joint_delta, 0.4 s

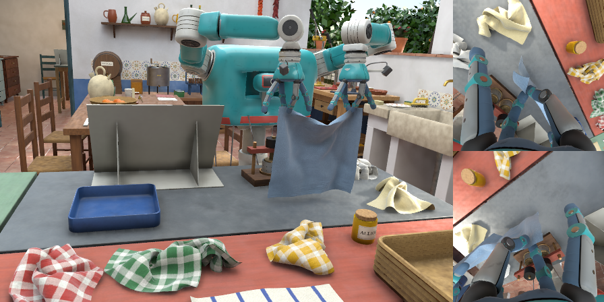R joints 104 43 -84 80 -75 87 49, 525 -131 288, 8 0 -100, -99 -15 -8, 0, tips 0 -7 124, 76 0 122, 0 5 126, -75 0 122. L joints 106 32 -84 69 -76 86 66, 544 71 291, 12 0 -99, 98 14 12, 0, tips 0 3 124, 85 0 118, 0 -9 124, -83 0 119. Torso joints 475. Base. Camera 1489 -644 452, -91 32 -26, 32 95 4

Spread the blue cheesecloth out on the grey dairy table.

R490499488450429444473500t500533473i500500500m500455453r500500500 L497465484443417415468501t500468471i501500500m500541458r499500498 B500500500
